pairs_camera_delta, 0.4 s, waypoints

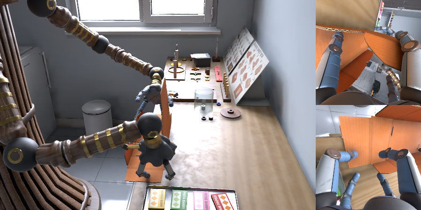R 2 242 1196, 10 63 77, 76 -55 34, 91, tips 0 -55 179, 55 0 179, 0 56 179, -55 0 178. L -24 39 1462, -7 73 -68, 78 -39 -49, 195, tips 0 110 179, 107 0 183, 0 -111 179, -110 0 179. Base. Camera 799, -3 -89 -45

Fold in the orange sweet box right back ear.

R: position x=-36 y=-5 z=+9 rotation rx=-0.1 ry=-0.2 rz=-0.1 grip=+1 thumb thumb_x=+0 thumb_y=+0 thumb_z=+0 index index_x=+0 index_y=+0 index_z=+0 middle middle_x=+0 middle_y=+1 middle_z=+0 ring ring_x=+1 ring_y=+1 ring_z=+0 | L: position x=+1 y=+6 z=+3 rotation rx=-0.1 ry=-0.6 rz=+1.5 thumb thumb_x=+0 thumb_y=+0 thumb_z=+1 index index_x=+33 index_y=-7 index_z=-23 middle middle_x=+0 middle_y=+1 middle_z=+0 ring ring_x=+1 ring_y=+0 ring_z=+0 | base forward=+0 left=+0 turn_left=+0.0
